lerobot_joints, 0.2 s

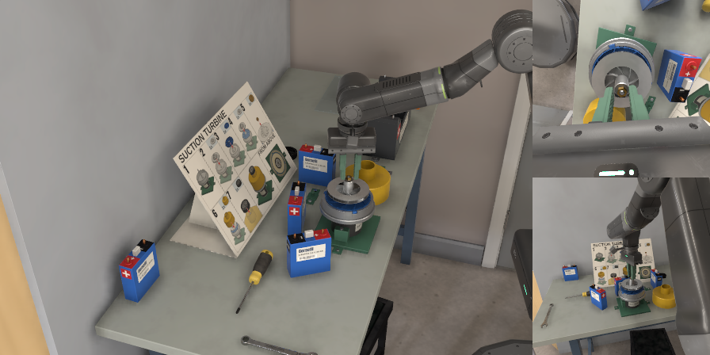R joints 3 37 73 0 70 82, 598 -98 180, 0 0 -100, 100 9 0, 21. Torso joints 416. Camera 635 1287 1129, 10 -82 -57, -99 -10 -3
{"j1.pos": 3.4, "j2.pos": 36.8, "j3.pos": 72.5, "j4.pos": -0.3, "j5.pos": 70.4, "j6.pos": 81.6, "grip.pos": 19, "t1.pos": 416.0}

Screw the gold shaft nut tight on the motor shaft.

{"j1.pos": 3.4, "j2.pos": 36.8, "j3.pos": 72.4, "j4.pos": -0.2, "j5.pos": 70.5, "j6.pos": 55.8, "grip.pos": 19, "t1.pos": 416.0}
